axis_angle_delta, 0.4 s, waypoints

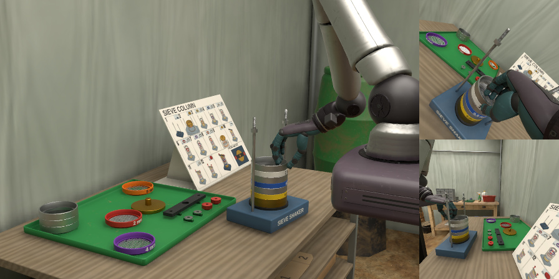R 379 -210 175, 26 5 -96, 95 16 27, 17, tips 15 31 124, 21 63 125, 4 62 125, -12 63 122, -28 66 109. Base. Camera -113 1058 551, 48 -84 -23, -87 -50 0

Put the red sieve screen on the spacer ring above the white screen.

position: 5.8 1.2 4.6; rotation: -0.03 0.61 -0.79 2.2; gripper: 3.4; thumb: 0.0 -1.2 0.0; index: 0.0 1.2 0.0; middle: 0.0 1.2 0.0; ring: 0.0 1.2 0.0; little: 0.0 1.1 0.0
base: 0.0 0.0 0.0
